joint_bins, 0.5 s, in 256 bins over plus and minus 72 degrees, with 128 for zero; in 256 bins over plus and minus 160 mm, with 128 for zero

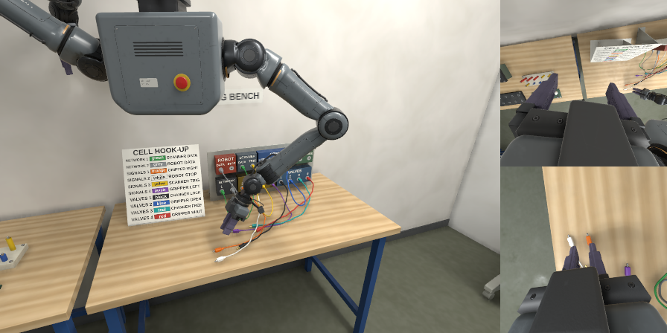R joints -12 59 -75 113 -18 -23 -18, -13 -150 109, -19 49 -85, 93 37 0, 23. L joints 38 137 -11 135 -77 47 123, 243 438 685, 10 -1 -99, 2 -100 2, 94. Torso joints 701. Base. Camera -850 -263 714, 93 2 -38, 2 -100 0

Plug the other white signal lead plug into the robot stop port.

130 115 121 112 123 126 110 61 128 128 128 128 128 128 128 255 128 128 128 128
